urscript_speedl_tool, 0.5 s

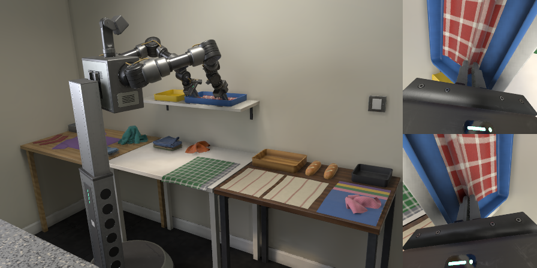R 129 452 2244, 36 78 52, 44 -63 64, 3. L -56 452 2371, 35 78 52, -44 63 -64, 10. Base. Camera 1645, -2 29 96, 100 6 0

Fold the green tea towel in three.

speedl(in_tool([0.001, 0.000, -0.005, 0.00, 0.01, 0.01]), a=5) # right
rq_move(216) # right
speedl(in_tool([-0.001, 0.002, -0.004, 0.00, 0.01, 0.01]), a=5) # left
rq_move(221) # left
set_base([0.000, 0.000, 0.000])
